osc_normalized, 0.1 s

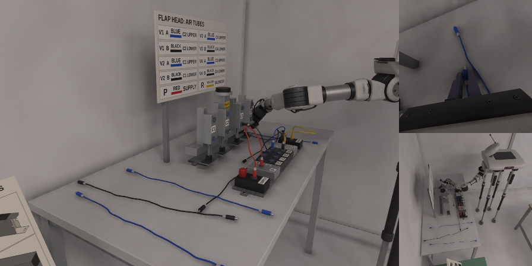R 889 -110 866, 66 -13 -74, -19 -98 0, 13. Base. Camera 297 1303 1300, 50 -82 -28, -85 -52 1

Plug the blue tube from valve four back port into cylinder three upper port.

[0.000, 0.000, 0.000, 0.000, 0.000, 0.000, 1.00, 0.000, 0.000, 0.000]
